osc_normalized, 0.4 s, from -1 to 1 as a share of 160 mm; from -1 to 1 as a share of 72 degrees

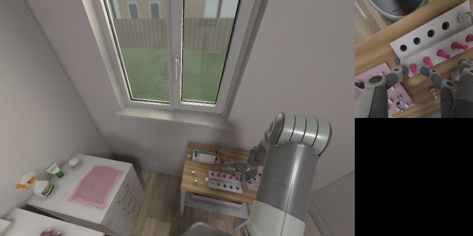R 540 -72 57, 3 10 -99, 34 93 10, 30, tips 0 -28 176, 30 113 166, 0 26 178, -30 115 165. Base. Camera 21 187 892, 74 28 -62, 35 -94 0

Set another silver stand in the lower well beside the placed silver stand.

[0.001, 0.000, 0.098, 0.000, 0.000, 0.000, 0.56, 0.000, 0.000, 0.000, 0.000, 0.020, -0.017, 0.000, 0.000, 0.000, 0.000, 0.043, -0.034, 0.000, 0.000, 0.000]
